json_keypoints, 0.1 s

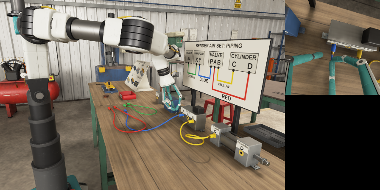R 616 -340 83, 29 -14 -95, -52 -85 -3, 17, tips 0 -35 199, 5 1 198, -4 1 198. Camera -57 -1014 419, 54 80 -27, 83 -56 0
{"arm": {"points": [581.3, -322.3, 196.8, 625.4, -323.7, 83.6, 606.0, -355.3, 82.5], "thumb": [0.0, -35.2, 199.2], "index": [5.4, 1.5, 198.3], "middle": [-4.0, 0.7, 197.6]}}

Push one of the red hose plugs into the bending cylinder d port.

{"arm": {"points": [553.6, -267.2, 221.0, 588.6, -268.8, 105.7, 575.2, -286.2, 104.0], "thumb": [0.0, -35.1, 198.4], "index": [0.7, 0.3, 196.4], "middle": [0.2, 0.5, 196.3]}}
